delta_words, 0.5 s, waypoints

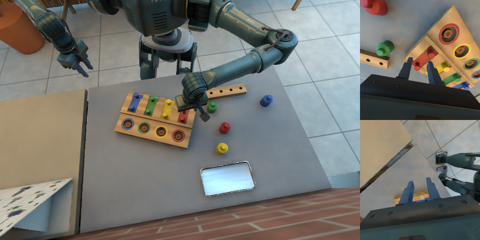R -411 556 466, 0 100 0, 25 0 97, 32. L 22 618 304, -4 99 11, -96 -1 -28, 38. Base. Camera 728, -3 92 39, 100 3 0

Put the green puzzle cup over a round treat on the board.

R right 0 L right 112 down 22 away 57 tipnear 6 tipright 2 close 1 B500500500
